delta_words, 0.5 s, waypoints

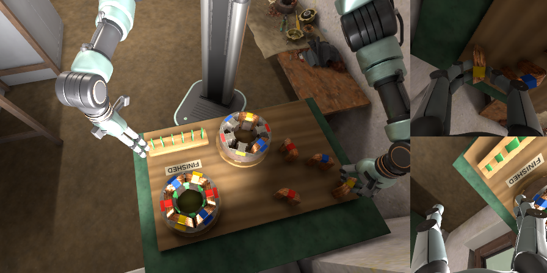R -244 576 278, 0 100 0, 91 0 -42, 126, tips 0 -75 146, 12 74 147, -12 74 147. L 451 666 174, 0 100 0, -72 0 70, 18, tips 0 18 146, 12 -17 147, -12 -17 147. Base. Camera 756, 0 89 45, 100 0 0

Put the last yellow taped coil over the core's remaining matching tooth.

R up 9 near 1 tipaway 0i500500500m500500500 L up 9 near 1 close 16t500488496i500508497m500508497 B500500500
